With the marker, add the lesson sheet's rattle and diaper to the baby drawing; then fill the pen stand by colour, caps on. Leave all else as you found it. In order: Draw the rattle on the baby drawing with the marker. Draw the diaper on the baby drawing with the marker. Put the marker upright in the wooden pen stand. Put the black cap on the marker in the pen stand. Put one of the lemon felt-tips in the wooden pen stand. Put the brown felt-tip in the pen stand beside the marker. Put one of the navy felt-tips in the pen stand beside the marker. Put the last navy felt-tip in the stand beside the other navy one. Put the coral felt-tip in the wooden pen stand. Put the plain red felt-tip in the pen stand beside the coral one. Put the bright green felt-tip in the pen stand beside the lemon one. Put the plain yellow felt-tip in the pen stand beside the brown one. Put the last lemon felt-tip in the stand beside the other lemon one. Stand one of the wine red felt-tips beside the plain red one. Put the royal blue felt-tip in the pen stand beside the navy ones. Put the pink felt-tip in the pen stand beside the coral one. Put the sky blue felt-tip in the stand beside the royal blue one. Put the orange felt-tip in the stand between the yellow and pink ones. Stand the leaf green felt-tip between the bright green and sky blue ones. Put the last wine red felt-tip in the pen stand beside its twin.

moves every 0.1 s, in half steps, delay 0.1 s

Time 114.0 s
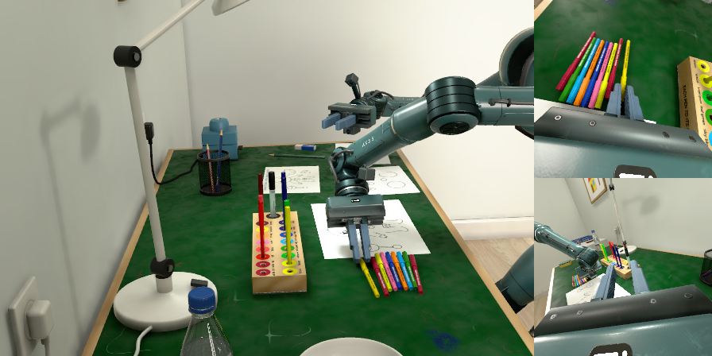C520 R534611635441500419419500559026e634622709 L540651537504564423400500495008e577577529

L500492500
L497480503503500500500
L488462511508494506500e503472497
L477446522517488512500e504464496
L459434538529480519500e507460490
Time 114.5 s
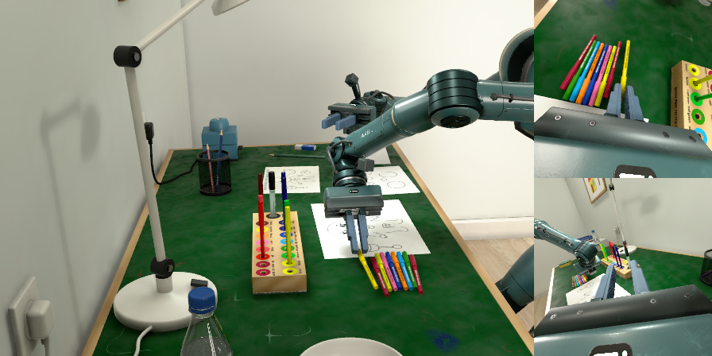C520 R534611635441500419419500559026e634622710 L538643539504569428401496491008e578571528

L448430546539474527500e507462487
L445428549544472530500
L446428548546472531500
L448428544546470531500
L454430538546470531500
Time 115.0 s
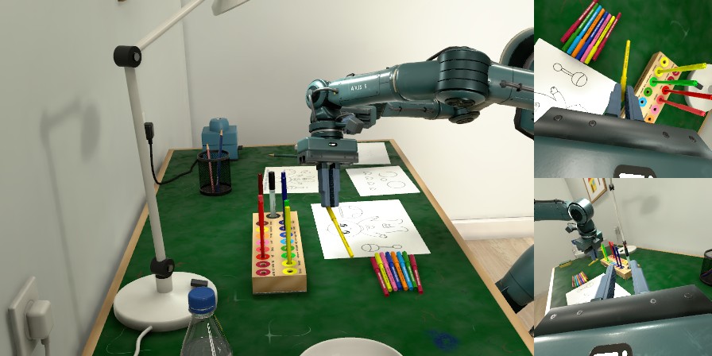C520 R534611635441500419419500559026e634622709 L524624552496592461410480461008e580563524

L458432534547470533500
L462436530547470533500e518470455
L468442527546470531500
L472444523546472531500
L474452519546472531500
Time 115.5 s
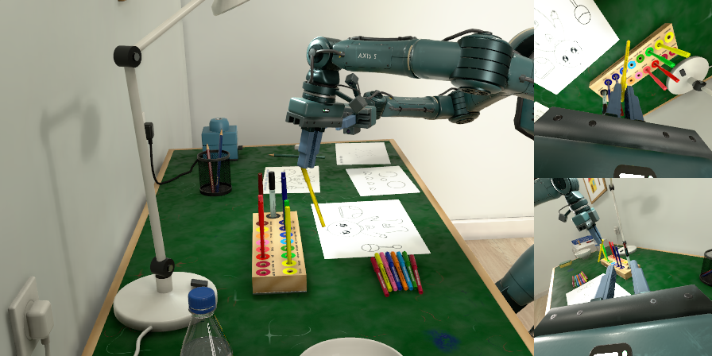C520 R534611635441500419419500559026e634622709 L514607560473596498432480429008e585556511

L470462515549470531500
L455480504546472531500
L441498493543474528500
L439520497532480522500
L447532505521486516500e490528501
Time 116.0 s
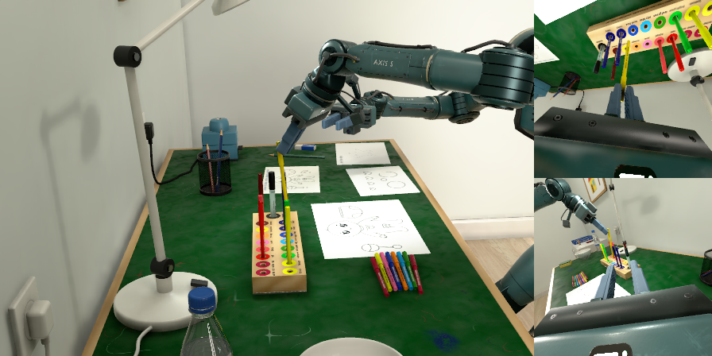C520 R534611635441500419419500559026e634622710 L502603561446581524455497411008e588562499

L464532514511492509500e488516514
L483524516
L494512511
hold
hold
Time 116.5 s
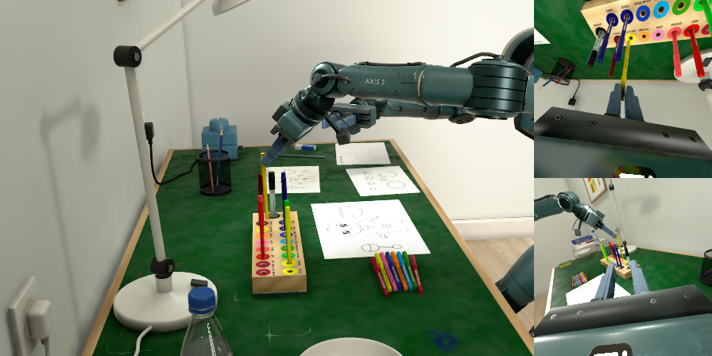C520 R534611635441500419419500559026e634622710 L496608564442577526459500409008e585565502

hold
L497512500497500500500
L494522500494500500500
L493526501
L493520504
L490518504
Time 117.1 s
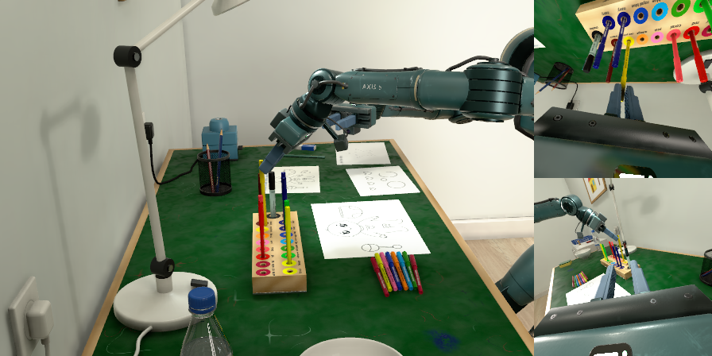C520 R534611635441500419419500559026e634622709 L495613564442578524459498409008e584566504

L487516504
L493514504
L500518500
L504528499
L506538497
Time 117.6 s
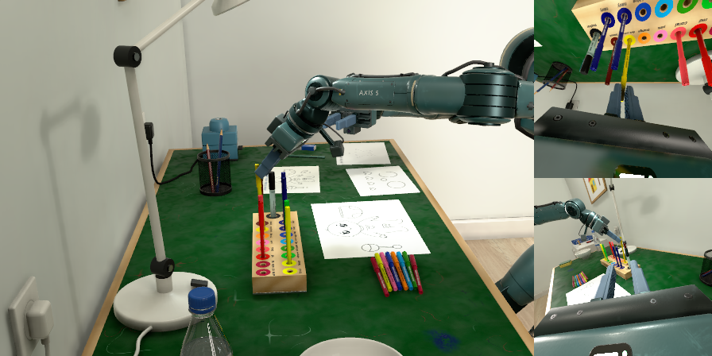C520 R534611635441500419419500559026e634622709 L493615565440576525459498409008e583568505

L504548496
L504556493496500493500
L503552494
hold
hold
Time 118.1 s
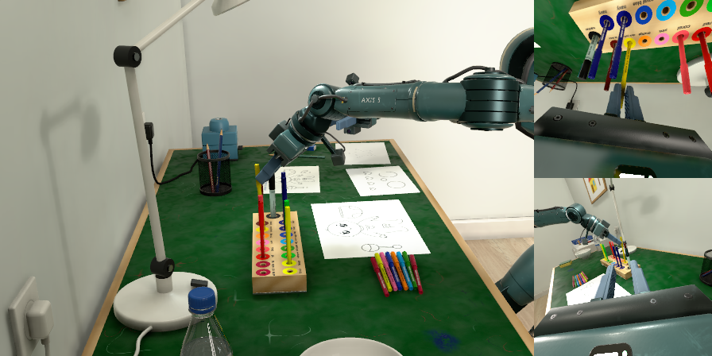C520 R534611635441500419419500559026e634622709 L493618565439575526459498409008e583570504

hold
L506526495
L504514496
L502496496e500486508
L500476497
L500466500
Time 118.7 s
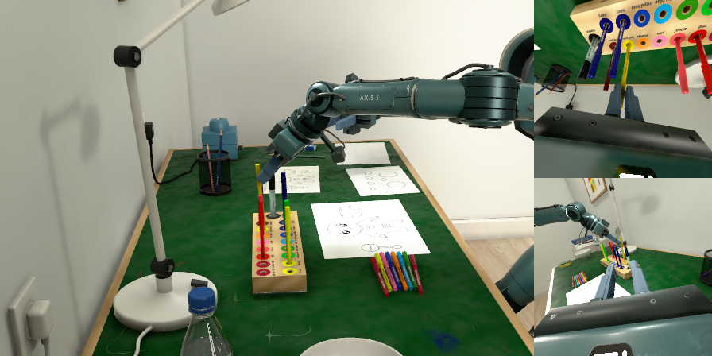C520 R534611635441500419419500559026e634622710 L494615565442578524459498409008e584568505

L500470500
L500486500
L500496500
hold
hold
hold
